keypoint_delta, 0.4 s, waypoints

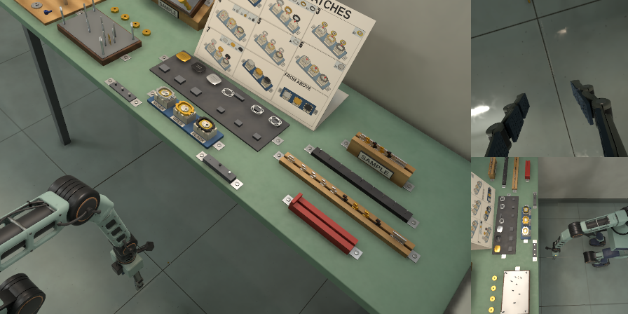R -213 1470 593, 0 100 0, 74 0 -67, 70. Base. Camera 1616, 8 78 62, 99 -11 0

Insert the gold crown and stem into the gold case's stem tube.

R500553500
